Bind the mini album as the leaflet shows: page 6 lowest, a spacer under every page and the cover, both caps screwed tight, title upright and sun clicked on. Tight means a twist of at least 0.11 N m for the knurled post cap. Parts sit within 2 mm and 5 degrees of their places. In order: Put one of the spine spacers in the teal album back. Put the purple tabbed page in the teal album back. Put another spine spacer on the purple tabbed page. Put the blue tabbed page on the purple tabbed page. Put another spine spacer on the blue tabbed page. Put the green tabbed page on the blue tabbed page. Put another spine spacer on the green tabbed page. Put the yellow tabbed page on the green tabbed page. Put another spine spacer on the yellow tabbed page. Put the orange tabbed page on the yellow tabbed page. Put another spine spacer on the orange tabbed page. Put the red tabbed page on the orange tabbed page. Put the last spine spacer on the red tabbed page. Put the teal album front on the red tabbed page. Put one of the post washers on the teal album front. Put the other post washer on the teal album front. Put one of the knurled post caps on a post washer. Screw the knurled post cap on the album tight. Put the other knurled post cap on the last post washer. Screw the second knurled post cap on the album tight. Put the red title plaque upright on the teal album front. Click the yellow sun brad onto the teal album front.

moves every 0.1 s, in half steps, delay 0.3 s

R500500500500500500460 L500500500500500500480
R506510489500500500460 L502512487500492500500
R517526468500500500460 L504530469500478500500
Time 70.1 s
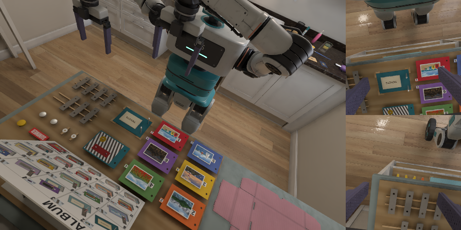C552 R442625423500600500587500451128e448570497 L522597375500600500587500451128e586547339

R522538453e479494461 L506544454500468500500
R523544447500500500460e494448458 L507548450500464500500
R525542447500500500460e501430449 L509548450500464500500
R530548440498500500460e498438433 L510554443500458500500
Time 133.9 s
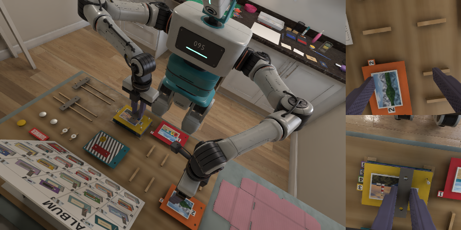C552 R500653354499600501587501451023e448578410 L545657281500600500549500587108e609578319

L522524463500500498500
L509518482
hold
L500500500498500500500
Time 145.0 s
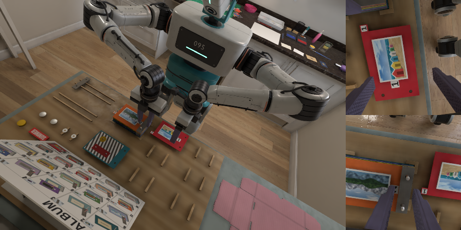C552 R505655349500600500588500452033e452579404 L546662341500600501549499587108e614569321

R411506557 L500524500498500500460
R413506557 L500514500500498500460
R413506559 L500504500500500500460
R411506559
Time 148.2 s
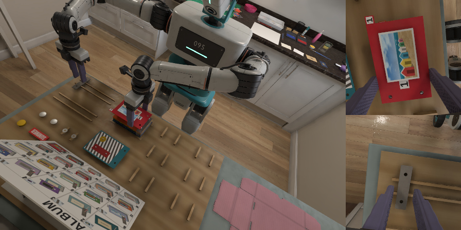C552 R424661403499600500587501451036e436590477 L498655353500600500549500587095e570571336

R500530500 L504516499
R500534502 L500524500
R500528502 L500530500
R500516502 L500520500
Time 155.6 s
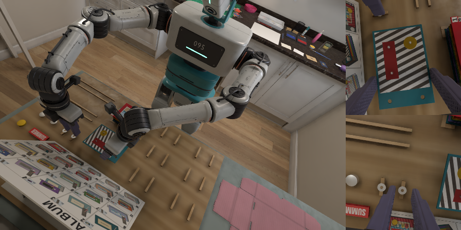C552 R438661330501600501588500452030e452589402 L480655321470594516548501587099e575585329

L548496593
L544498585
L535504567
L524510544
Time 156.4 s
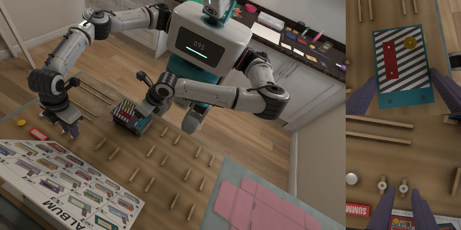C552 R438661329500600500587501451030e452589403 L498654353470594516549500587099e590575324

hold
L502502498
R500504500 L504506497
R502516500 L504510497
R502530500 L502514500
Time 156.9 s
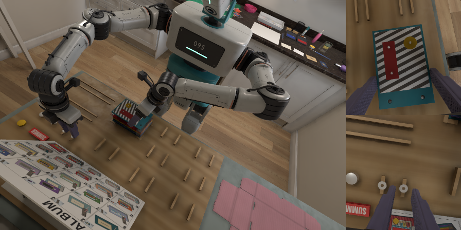C552 R438661329500600500587501451030e452589403 L498654353470594517549500587099e590575324

R500534500 L500520500
R500530500 L498520500
R500516500 L498512500
L500504500
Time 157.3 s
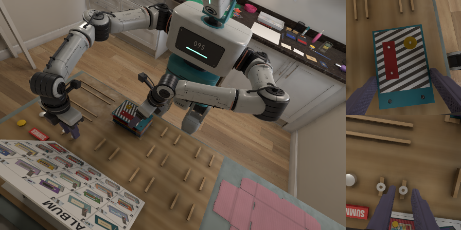C552 R439666329500600501587501451030e452591402 L499657353470594517549500587099e590577323

hold
R500502500498500500470 L500500500502500500514
L500500500502500500510
R500500500
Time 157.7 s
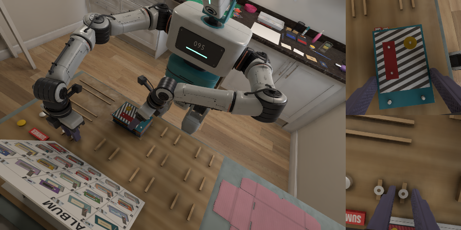C552 R438669329500600501587501451030e452593402 L499659353470594516549500587099e590578323

hold
hold
hold
R500498500 L500498500
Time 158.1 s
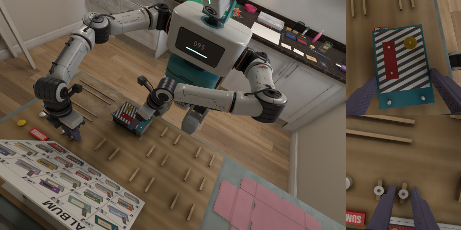C552 R438669329499600500587500451018e452593403 L499659353470594517549499587113e590578323

R500486500 L500488500
R504472499 L502474500
R517458503500498500500e495474505 L514454497
R538450509502494500500e492464512 L531440492
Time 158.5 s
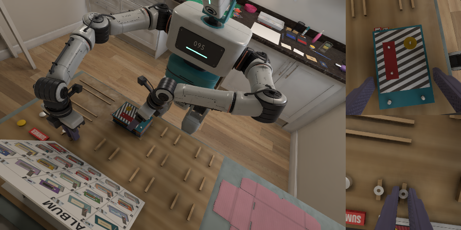C552 R439669329499600500587500451017e452592403 L499659353470594517549499587109e590578323

R568462516502492500500 L561444487
R591480520500490498500 L584456480
R602490522500488498500 L596464478
R604490524502488498500 L600466478e604484499
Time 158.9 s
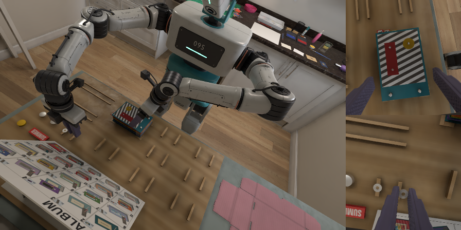C552 R443660330499600500588500453017e450587405 L502650352470594517549500587109e594573323

R604490524502488498500 L598466478e605484507
R604490522502488500500e510484490 L594468479e596496511
R604492522502488500500e515484483 L576474484e577502512
R604492522502488500500e519488480 L555482488
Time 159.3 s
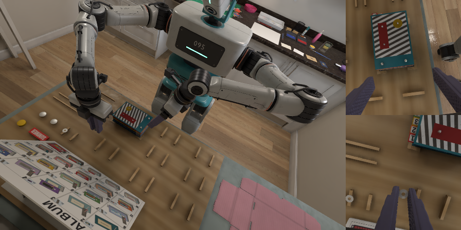C552 R466657335499600500592500461017e448583408 L524640346469594517548500587109e621569321

R602490522502488498500e522488478 L527490493
R595492521502488498500 L508498499
R574502517500490498500
R549508511500494498500
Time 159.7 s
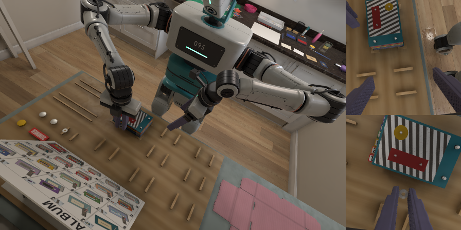C552 R486655339499600500595501469017e451581405 L538635343469594517549500587109e633569323

R523506506
R508502501
hold
hold
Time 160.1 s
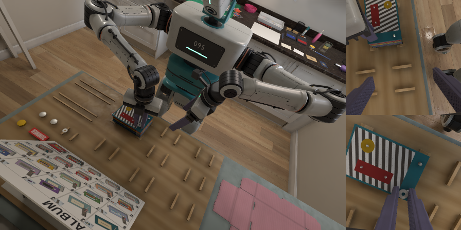C552 R503655343500600500597500476017e456580400 L539635343470594517549499587109e634569323

R499502496
R499504494
R499508496
R500514498
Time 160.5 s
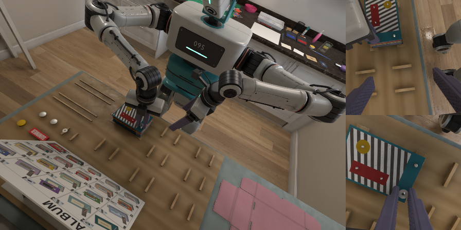C552 R504655342500600500597500476017e456580400 L539635343470594517549499587109e634569323

R500514500
R500512500498500500514
R500508500498500500510
hold
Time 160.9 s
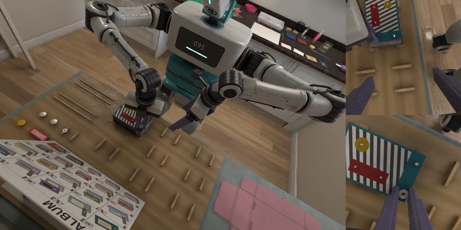C552 R503657342500600500597500475017e456582399 L539635343470594517549499587109e634569323

hold
hold
hold
R500498500
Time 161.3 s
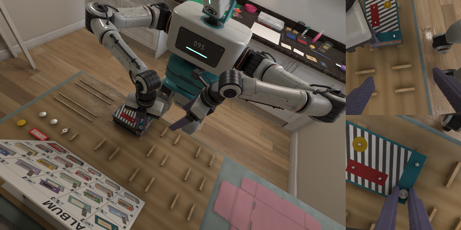C552 R503659342500600500597500475017e456582399 L539635343470594517549499587109e634569323

R500492500
R498482498
R487468498
R471458495500500500503
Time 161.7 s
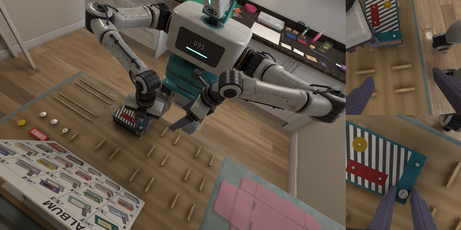C552 R503658342500600500597500475027e456582399 L539635343470594517549499587109e634569323

R438472493
R411494490e473498529
R395510491e471502532
R394510489
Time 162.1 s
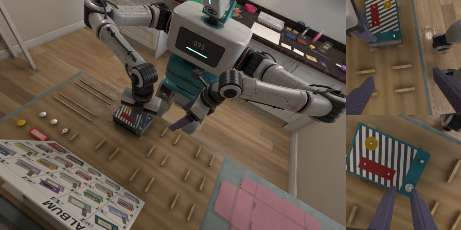C552 R499651341500600499597500476027e455580401 L539635343470594517549499587109e634569323

R394512489500500502500
R394512489
R397512491
R396510489
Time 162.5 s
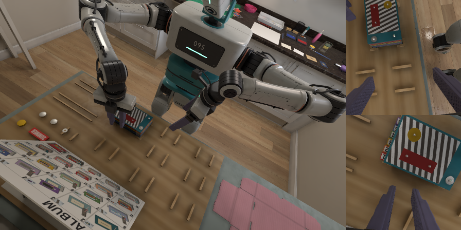C552 R474653339500600500597500476030e448581409 L539635343470594517549499587109e634569323

R394510489
R396512489e501508496
R398512488e508506486
R404514489
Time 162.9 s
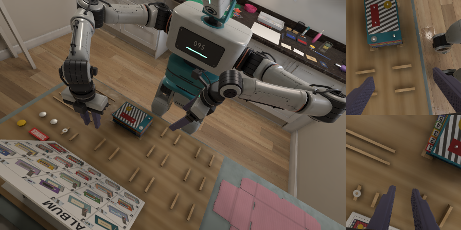C552 R451656337500600500597500476030e446585411 L539635343470594517549499587109e634569323

R430522493
R458526493
R481516495
hold
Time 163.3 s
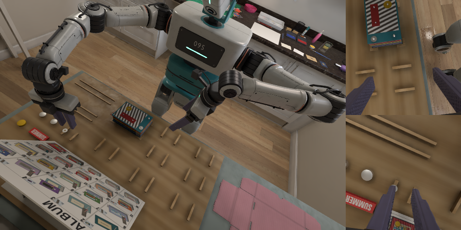C552 R431659335500600501597500476030e448588408 L539635343470594517549499587109e634569323

hold
hold
R500516500
R502532500
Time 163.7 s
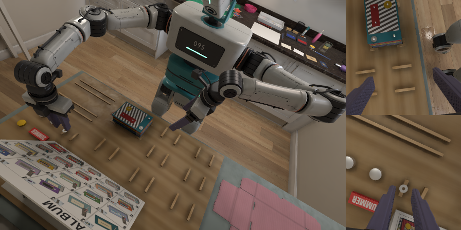C552 R429661335500600500597500476030e448589407 L539635343470594517549499587109e634569323

R502536500
R502530498
R500516498
R500506500
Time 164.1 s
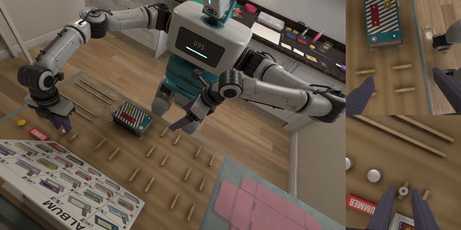C552 R429666335499600500597501476030e448591407 L539635343470594517549499587109e634569323

hold
R500500500500502500470
hold
hold
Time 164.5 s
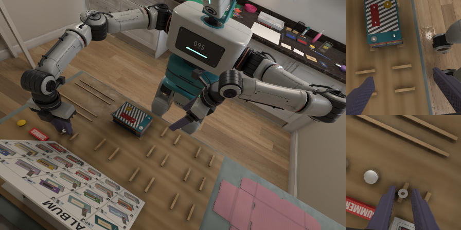C552 R429669335499600500597501476030e449593407 L539635343470594517549499587109e634569323

hold
hold
hold
R500498500
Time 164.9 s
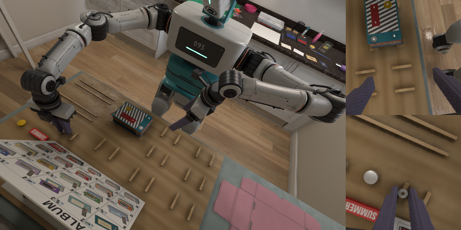C552 R429669334499600500597501475016e449593407 L539635343470594517549499587109e634569323

R500486500
R502472502500498500500
R520458507500494500500
R545450512500488500500
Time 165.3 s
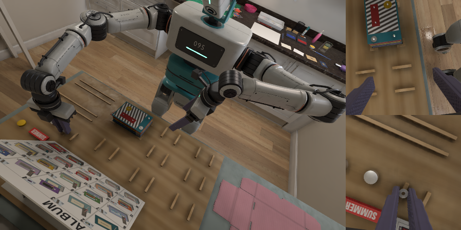C552 R429667334499600500597501475016e449592407 L539635343470594517549499587109e634569323

R575462519502480500500e483468528
R596482527502472498500e483474528
R607494531502470498500
R609494531502470498500
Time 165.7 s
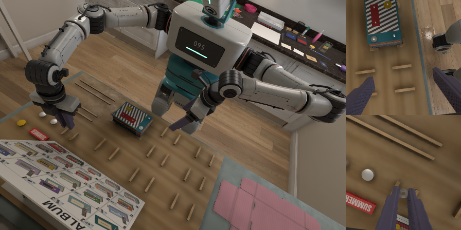C552 R435659336499600499598501481016e446588410 L539635343470594517549499587109e634569323

R611492528502470498500
R611492528502470498500
R611492528502468498500
R611494528502468498500e513490481
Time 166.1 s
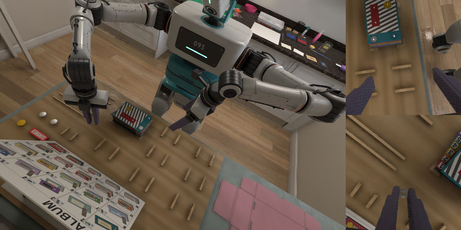C552 R458657342499600500600501504016e443584415 L539635343470594517549499587109e634569323

R609494529502470500500e518482476
R609492529502470500500
R609492529502470498500
R603494528502472498500
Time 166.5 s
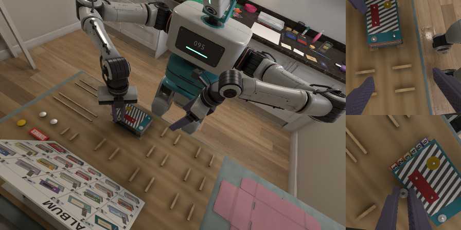C552 R482655348499600500596501527016e444582413 L539635343470594517549499587109e634569323

R581502522500478498500
R555508514500484498500
R528506507
R509502502
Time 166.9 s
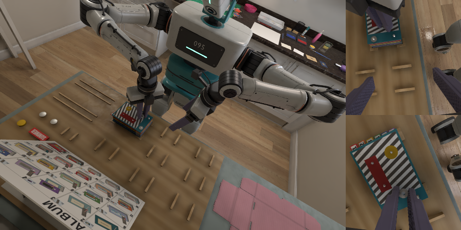C552 R507654354499600500588501548016e452580404 L539635343470594517549499587109e633569323

hold
hold
R502502498
R503504493
R503510495
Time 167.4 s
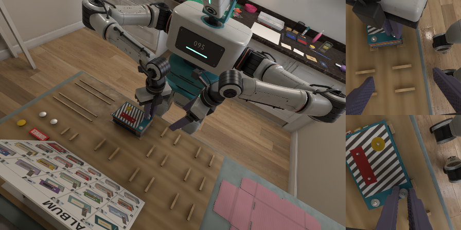C552 R510655355500600500586500551016e453581403 L539635343470594517549499587109e633569323

R502514498
R500514500
R500512500500498500515
R500508500500498500511
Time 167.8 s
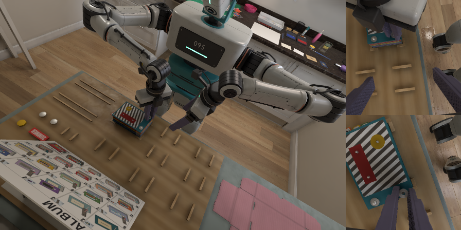C552 R511657354500600500586500551016e453582402 L539635343470594517549499587109e634569323

hold
hold
hold
R500492500
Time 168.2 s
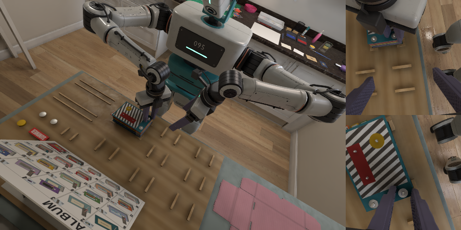C552 R511659354500600500586500552031e453583402 L539635343470594517549499587109e634569323

R498482498
R487466498
R471458497500498500510
R442472492500496500500e477482531
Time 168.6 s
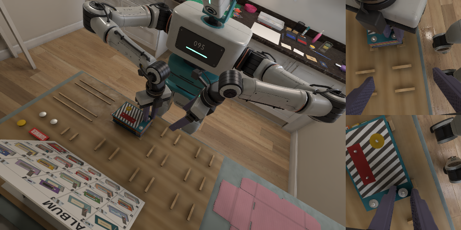C552 R511657354500600500586500552027e453583402 L539635343470594517549499587109e634569323

R412492488500494500500
R398504488500492500500
R396508489500492502500
R396508487500492502500
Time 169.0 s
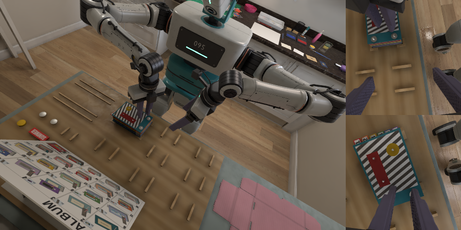C552 R501651353500600500585500553027e450579406 L539635343470594517549499587109e634569323

R396508487500492502500
R396510489500492500500
R398508488500492500500e486504525
R398508486500492502500e491500518
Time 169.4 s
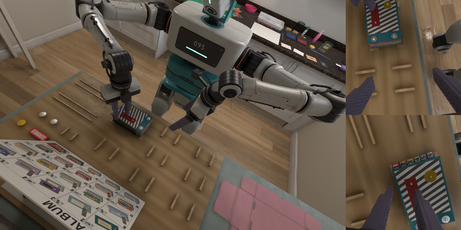C552 R479652351500600500581500559037e443582415 L539635343470594517549499587109e634569323

R398508486498492502500
R398508486498492502500
R396508487498492502500
R398508486500492502500
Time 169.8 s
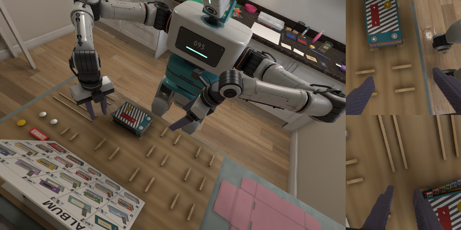C552 R454655348500600501577499564037e440584421 L539635343470594517549499587109e634569323

R398508486500492502500
R400510488498492502500
R406512487498492502500
R431520488
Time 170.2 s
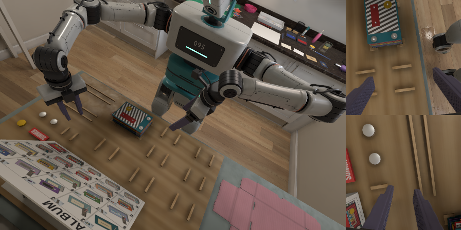C552 R434656346500600501573499568037e440586421 L539635343470594517549499587109e634569323

R460524491498496502500
R481516495498498502500
hold
hold
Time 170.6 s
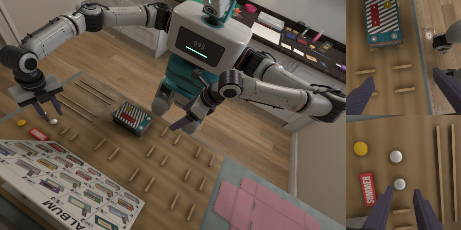C552 R416660344500600501570500572037e444590413 L539635343470594517549499587109e634569323

hold
R500520498
R500538498e502512498
R500542500e501510496
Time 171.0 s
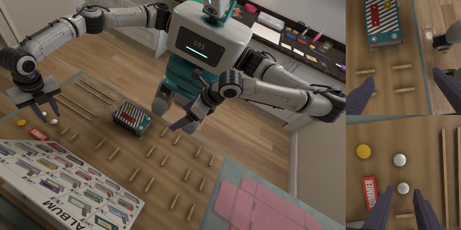C552 R415661344499600500570500572037e444590413 L539635343470594517549499587109e634569323

R500534500e502512500
R500520500
hold
hold
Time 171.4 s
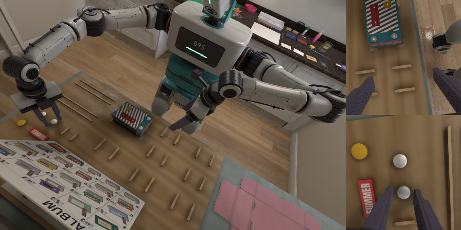C552 R415669344499600500570500572037e445593412 L539635343470594517549499587109e634569323

R500500500500500500463
R500500500
hold
hold
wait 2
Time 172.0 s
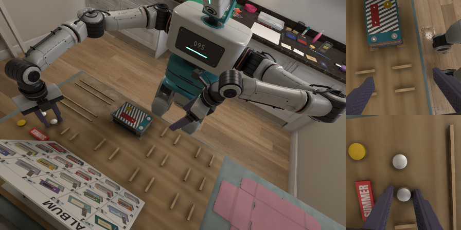C552 R415670344499600500570500572036e445594412 L539635343470594517549499587109e634569323

R500496500
R500480500
R504460499
R524446500500494500500
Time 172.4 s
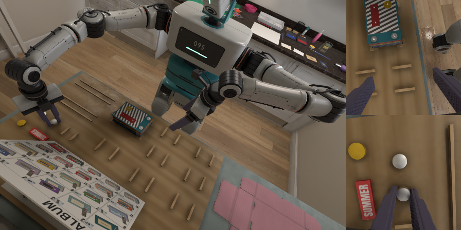C552 R415670344499600500570500572024e445594412 L539635343470594517549499587109e634569323

R549444501500488500500
R577458500500482500500
R597478498502476498500
R606488499502474498500e497486505
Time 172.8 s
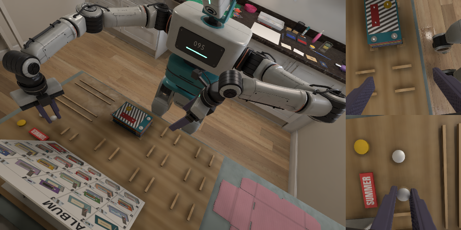C552 R419661343499600500568501574024e444590414 L539635343470594517549499587109e634569323

R606490499502474498500e501482504
R606490501502474498500
R606488499502474498500
R604488499500474498500
